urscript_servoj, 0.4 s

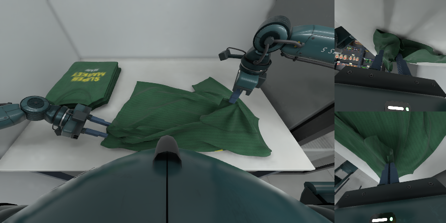R joints 100 57 -96 114 -84 90 -5, 415 -237 955, 0 0 -100, 88 -47 0, 3. L joints 63 82 -90 112 134 -51 -91, 347 238 854, 0 -78 -62, 100 -1 1, 36. Torso joints 358. Base. Head 0 52. Camera 104 0 1279, 61 0 -79, 0 -100 0
servoj([1.7405, 0.9874, -1.6798, 1.9872, -1.4746, 1.5657, -0.0876]) # right
rq_move(249) # right
servoj([1.0977, 1.4318, -1.5660, 1.9524, 2.3420, -0.8845, -1.5843]) # left
rq_move(171) # left
set_torso([0.358])
set_base([0.000, 0.000, 0.0000])
set_head([-0.0007, 0.9084])

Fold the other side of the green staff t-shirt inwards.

rq_move(255) # right
servoj([1.0746, 1.4290, -1.5656, 1.9486, 2.3965, -0.8718, -1.6372]) # left
set_base([0.000, 0.000, 0.0005])
set_head([-0.0007, 0.9071])
